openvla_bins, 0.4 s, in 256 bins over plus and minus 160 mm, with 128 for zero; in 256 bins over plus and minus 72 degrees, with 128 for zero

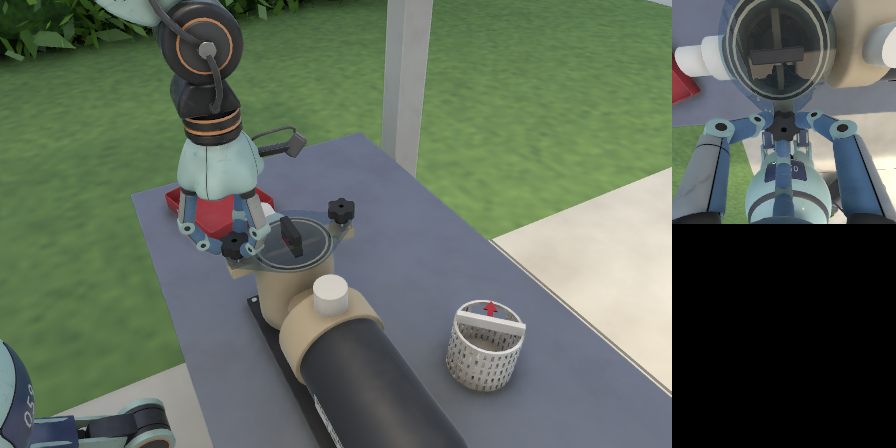R -127 20 615, 1 78 63, -13 62 -77, 27, tips 0 -22 146, 18 11 146, -19 10 146. Base. Camera 1248, -2 -78 -63

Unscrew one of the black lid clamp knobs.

128 128 127 127 58 71 44 128 139 119 117 121 114 140 122 114 128 128 128
